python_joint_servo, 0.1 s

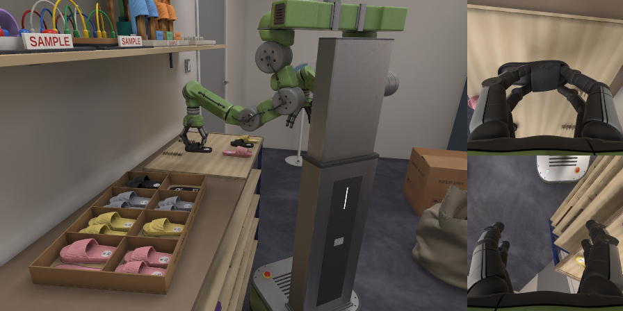R joints -9 -53 89 83 105 165 23, 355 -155 163, 0 0 -100, 0 100 0, 126, tips 18 -74 147, 18 74 147, -18 74 147, -18 -74 147. L joints 38 -24 71 66 122 147 -39, 379 429 111, 2 0 -100, 53 85 1, 44, tips 18 31 146, 18 -30 146, -18 -30 146, -18 30 146. Torso joints 763. Base. Camera -937 808 575, 85 -38 -36, -40 -92 1
right.servo_j([-0.150, -0.928, 1.545, 1.447, 1.829, 2.881, 0.408])
right.gripper.move(0.126)
right.move_thumb(0.018, -0.074, 0.147)
right.move_index(0.018, 0.074, 0.147)
right.move_middle(-0.018, 0.074, 0.147)
right.move_ring(-0.018, -0.074, 0.147)
left.servo_j([0.668, -0.422, 1.245, 1.147, 2.123, 2.563, -0.687])
left.gripper.move(0.044)
left.move_thumb(0.018, 0.031, 0.146)
left.move_index(0.018, -0.030, 0.146)
left.move_middle(-0.018, -0.030, 0.146)
left.move_ring(-0.018, 0.030, 0.146)
torso.move(0.763)
base.move(0.000, 0.000, 0.000)

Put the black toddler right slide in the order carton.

right.servo_j([-0.151, -0.927, 1.544, 1.447, 1.828, 2.880, 0.408])
left.servo_j([0.842, -0.531, 1.309, 1.180, 2.115, 2.551, -0.840])
left.gripper.move(0.042)
left.move_thumb(0.018, 0.029, 0.145)
left.move_index(0.018, -0.028, 0.145)
left.move_middle(-0.018, -0.028, 0.146)
left.move_ring(-0.018, 0.028, 0.146)
